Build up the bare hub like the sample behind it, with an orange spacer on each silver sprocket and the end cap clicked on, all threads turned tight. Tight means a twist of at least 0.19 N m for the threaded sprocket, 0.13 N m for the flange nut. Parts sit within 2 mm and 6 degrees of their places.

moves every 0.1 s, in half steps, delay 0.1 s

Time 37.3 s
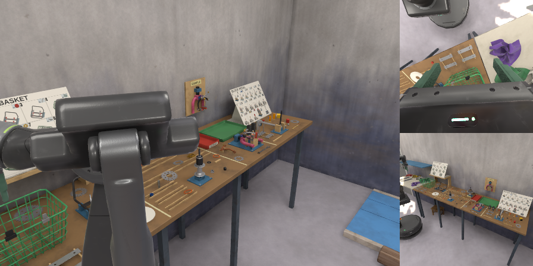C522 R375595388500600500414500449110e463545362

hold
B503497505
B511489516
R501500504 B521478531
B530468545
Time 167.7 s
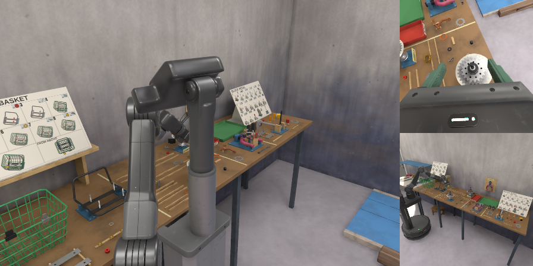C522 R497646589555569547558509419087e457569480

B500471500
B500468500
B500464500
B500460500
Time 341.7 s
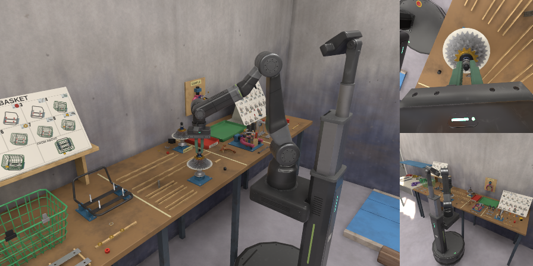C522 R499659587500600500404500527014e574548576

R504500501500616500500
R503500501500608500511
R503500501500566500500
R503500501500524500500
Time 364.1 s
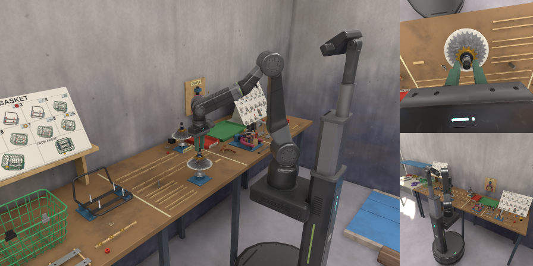C522 R499655587500600499432500426025e576547576

R502490499
R502466499501500502500
R509444495501500502540
R524432483500500500540
R537434472500500500540
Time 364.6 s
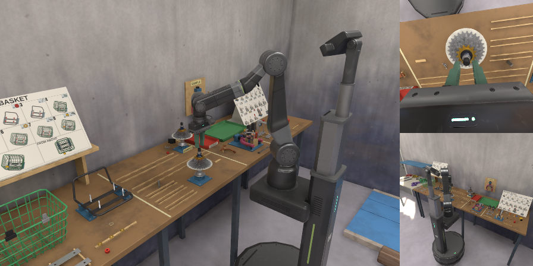C522 R500647586500600500432500426025e584546576

R546442462500500500540
R547450460500500500522
R541460466
R530474477
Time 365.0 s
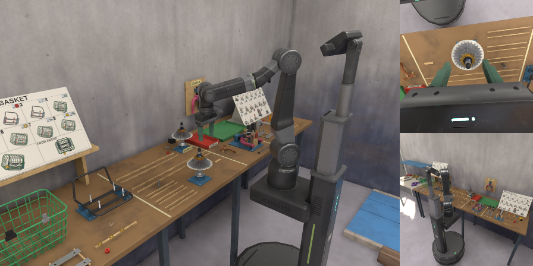C522 R510635578499600500432500426065e598544576

R515488488
hold
hold
hold
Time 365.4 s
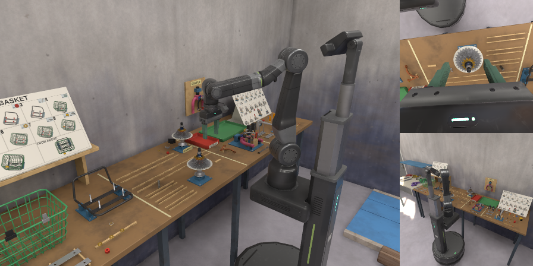C522 R512632576499600500432500426070e600544577

hold
hold
hold
hold
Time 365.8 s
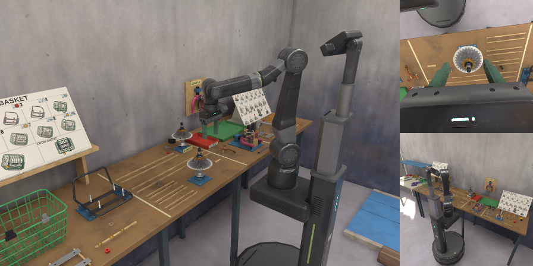C522 R512632576500600500432500426070e600544577

hold
hold
hold
hold
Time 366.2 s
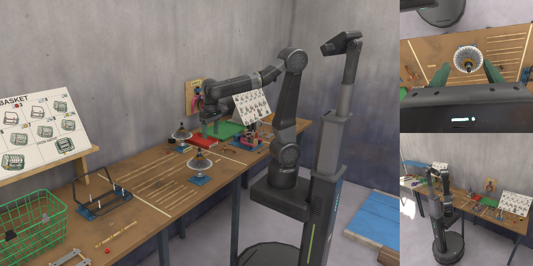C522 R512632576500600500432500426070e600544577

done
